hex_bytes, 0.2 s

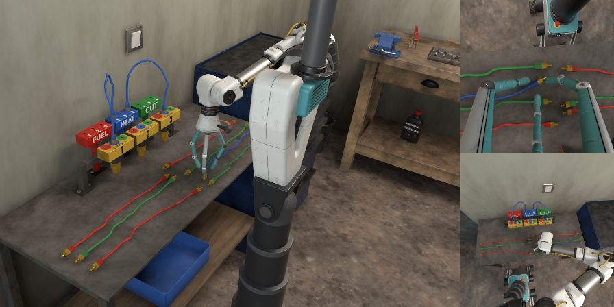R -16 889 1319, -1 99 -12, -90 -6 -43, 40, tips 0 -26 199, 23 14 199, -22 13 200. Base. Camera 929, 4 53 85, 100 -8 0

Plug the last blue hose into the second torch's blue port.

7F07F189A800800800C43800800800800800800800800800800800800
